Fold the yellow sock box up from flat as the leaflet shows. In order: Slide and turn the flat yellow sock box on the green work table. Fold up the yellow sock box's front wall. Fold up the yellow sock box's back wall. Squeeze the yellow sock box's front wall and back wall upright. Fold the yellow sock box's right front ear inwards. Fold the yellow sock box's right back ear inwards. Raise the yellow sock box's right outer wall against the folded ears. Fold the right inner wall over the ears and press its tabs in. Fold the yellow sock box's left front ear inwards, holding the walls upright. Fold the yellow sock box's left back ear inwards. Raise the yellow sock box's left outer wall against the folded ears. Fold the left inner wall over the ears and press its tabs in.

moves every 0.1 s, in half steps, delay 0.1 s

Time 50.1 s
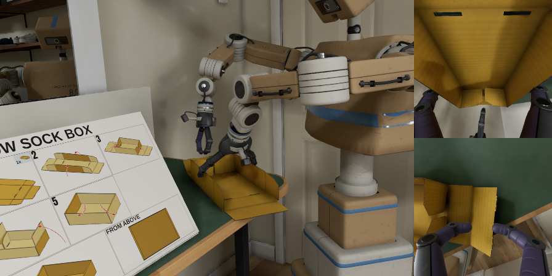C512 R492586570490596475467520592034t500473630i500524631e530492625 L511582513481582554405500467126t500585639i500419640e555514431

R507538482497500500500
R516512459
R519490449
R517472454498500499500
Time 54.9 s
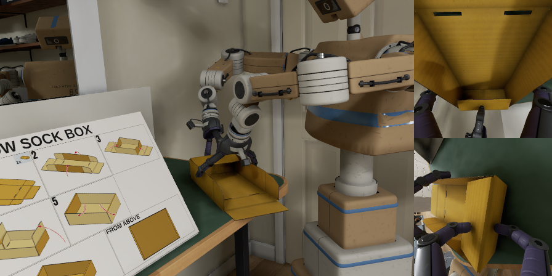C512 R502584541501585448465549580036t500473630i500526630e527504623 L510583513481582554406500467126t500589636i500415639e555514431

R502522494538508514500 Li500502501
R504524495538508514500t500501500
R503526497538508514500 Lt500499500
R501524498535506511500
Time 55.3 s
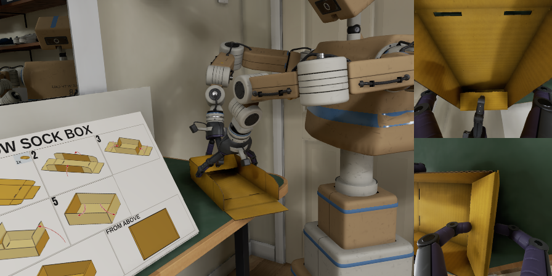C512 R502590541491596472466524591036t500473631i500526630e524499607 L510583513481582554406500467126t500589636i500415639e555514431

R501514498520504507500 Li500502501
hold
R503498503502500501500
R502498501
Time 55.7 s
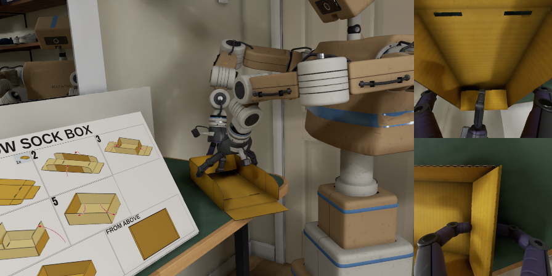C512 R501592541488597481467514594036t500474630i500526630e524499601 L510583513481582554406500467126t500589636i500416639e555514431

Rt500500499
hold
Ri500495500 Li500502501
R503498503
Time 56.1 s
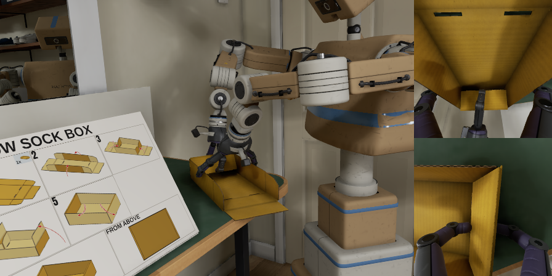C512 R501592541488598481467514593035t500473630i500525630e524499600 L510583513481582554406500467126t500589636i500416639e555514431

R502498504i500495500 Lt500499501
R501500506502500501500t500504499i500495498
R501500506t500511496i500487493
R501498506504500501500t500517492i500480488
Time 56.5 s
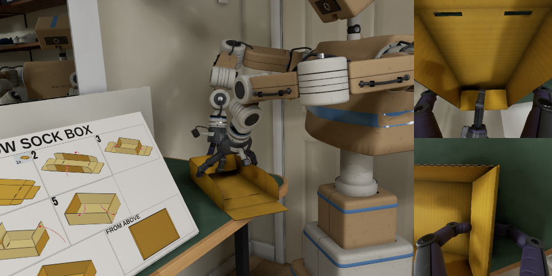C512 R501592541488598482467513594030t500474630i500521630e524499600 L510583513481582554406500467126t500589636i500416639e555514431

R499498507t500515492i500481489
R501496506502502501500t500514493i500484494 Li500503501
R501496506502502501500t500512495i500488498
R500496503t500511496i500488499
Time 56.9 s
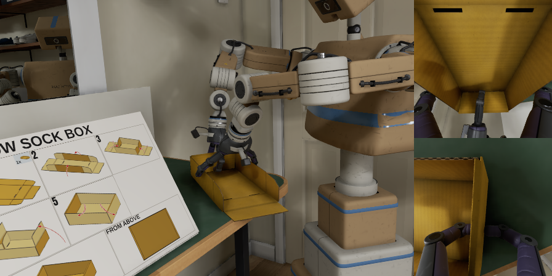C512 R500593543487598485468510594003t500488627i500508624e524499600 L510582513481582554406500467126t500590635i500415638e555514431

R500498503502500501500t500511495i500487497
R500498503502500501500t500513492i500485494 Lt500501500i500496498
R502496504502500501500t500515491i500484493 Lt500498502i500500501
R502496504t500516490i500483492 Lt500496502i500502502
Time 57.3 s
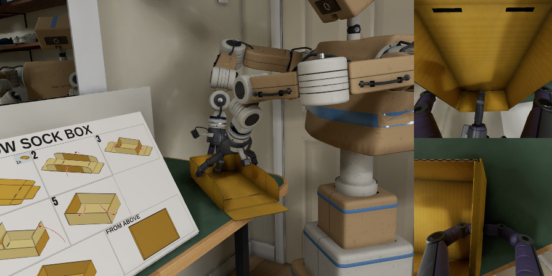C512 R500593544486598486468509594002t500489629i500507627e524498599 L510583513481582554406500467126t500591635i500414638e555514431

Rt500516489i500482491 Lt500495503i500505503
Ri500481490 Lt500497502i500503502
Lt500499501i500501501
Li500499500
Lt500500501
R502498501t500512491i500487493 Lt500501500
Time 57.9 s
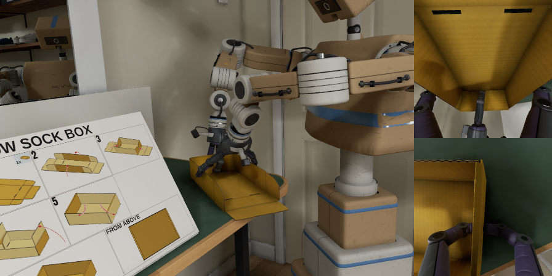C512 R500593544486598487468508594002t500489631i500507629e524498599 L510583513481582554406500467126t500590636i500413638e555514431

R502500501t500504497i500496498 L503496500t500499500
R502502501t500499500i500501500 L503492500t500500499i500500499
L502480501t500503497i500497497
L502468504t500505496i500493496
L500450513i500493496
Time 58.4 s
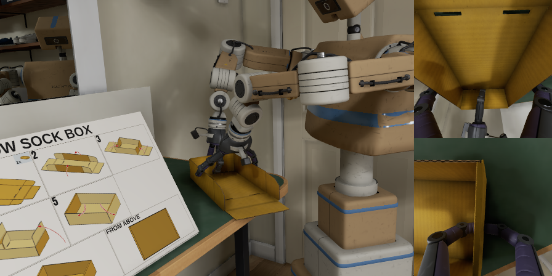C512 R500593544486598486468509594005t500487631i500509629e524499600 L510580513481582554406500467126t500592634i500412637e555513431

L499444517i500495497
Rt500501499 L497460513t500501499i500497498
Ri500498500 L501484506
hold
